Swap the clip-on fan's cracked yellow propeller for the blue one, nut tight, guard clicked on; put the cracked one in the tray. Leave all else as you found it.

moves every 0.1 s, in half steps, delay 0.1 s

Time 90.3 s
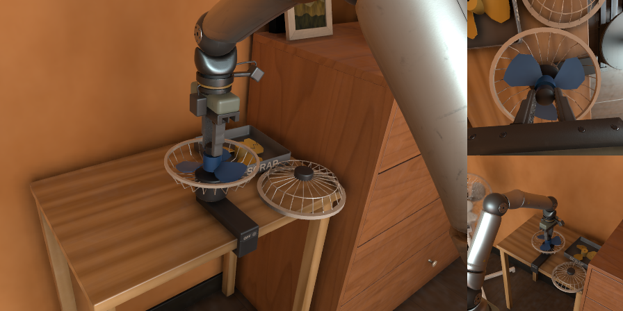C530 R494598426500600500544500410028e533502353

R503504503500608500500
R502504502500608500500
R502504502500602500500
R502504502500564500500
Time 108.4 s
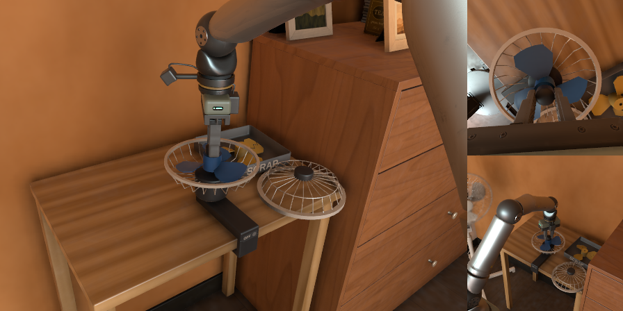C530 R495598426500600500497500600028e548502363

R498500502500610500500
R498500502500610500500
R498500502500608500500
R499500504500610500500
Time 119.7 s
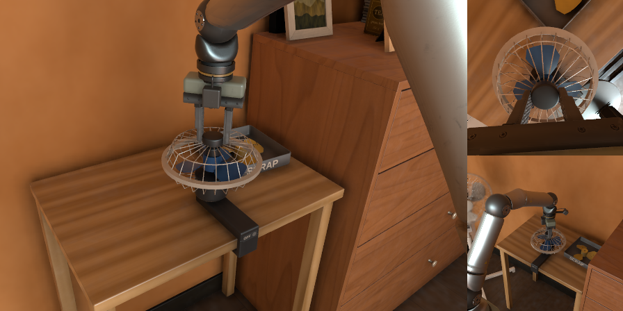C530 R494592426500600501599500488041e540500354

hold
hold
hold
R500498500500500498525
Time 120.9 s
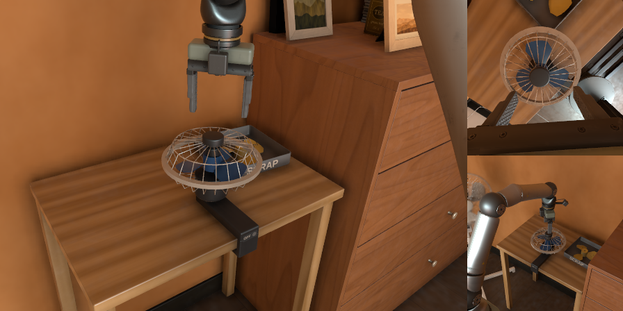C530 R497574422500600500599500488087e545494348

R506486490
hold
hold
hold
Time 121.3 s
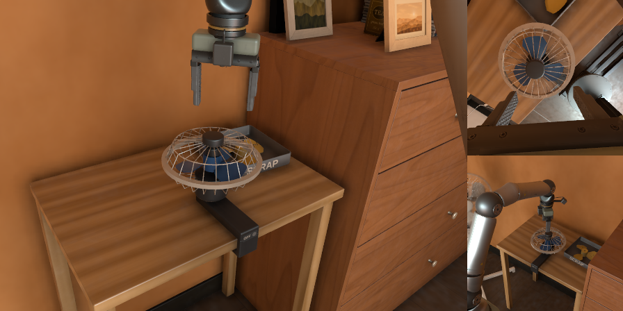C530 R499571420500600500599500488087e547492346

hold
hold
hold
hold
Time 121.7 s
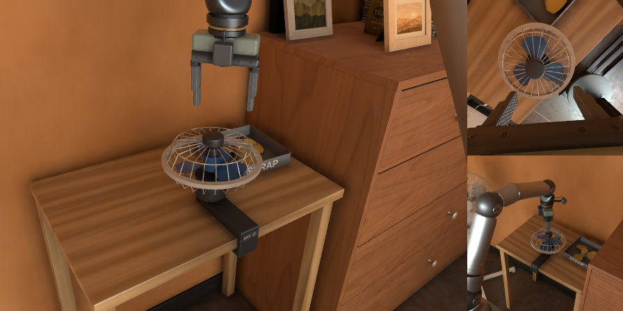C530 R499571420500600500599500488087e547492346

hold
hold
hold
hold
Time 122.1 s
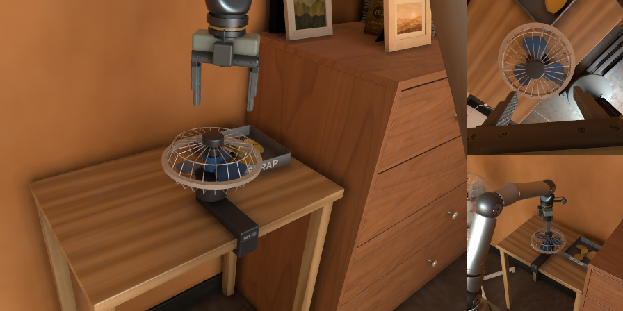C530 R499571420500600500599500488087e547492346

done
